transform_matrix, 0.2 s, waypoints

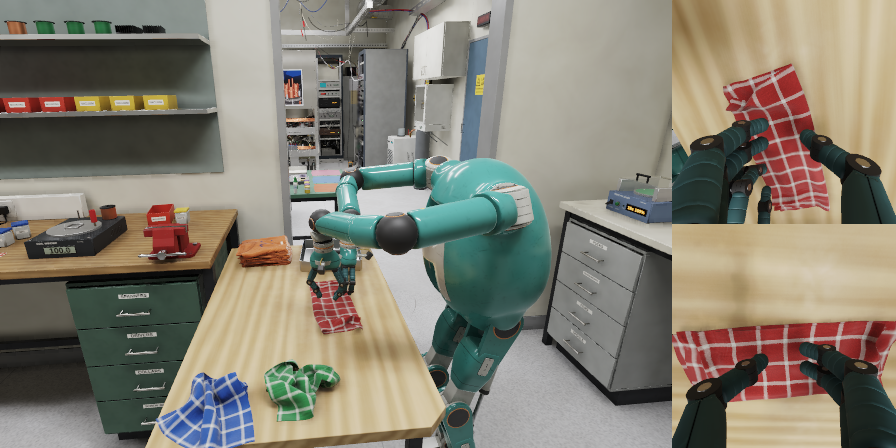R 412 -31 57, 10 3 -100, -6 100 2, 34, tips 0 -26 145, 12 25 147, -12 25 147. L 478 69 93, -5 -1 -100, 96 -28 -5, 34, tips 0 26 146, 12 -25 147, -12 -25 147. Base. Camera 562 1106 668, -10 -94 -32, -99 11 -2
right matrix: -0.993 -0.065 0.095 0.412 -0.062 0.998 0.027 -0.031 -0.097 0.021 -0.995 0.057; gripper: 0.034; thumb: 0.000 -0.026 0.145; index: 0.012 0.025 0.147; middle: -0.012 0.025 0.147
left matrix: 0.276 0.960 -0.051 0.478 0.961 -0.277 -0.012 0.069 -0.026 -0.045 -0.999 0.093; gripper: 0.034; thumb: 0.000 0.026 0.146; index: 0.012 -0.025 0.147; middle: -0.012 -0.025 0.147
base: 0.000 0.000 0.000

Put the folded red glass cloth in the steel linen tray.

right matrix: -0.993 -0.067 0.102 0.412 -0.064 0.998 0.027 -0.022 -0.103 0.020 -0.994 0.051
left matrix: 0.431 0.900 -0.063 0.482 0.902 -0.432 -0.011 0.060 -0.037 -0.052 -0.998 0.092
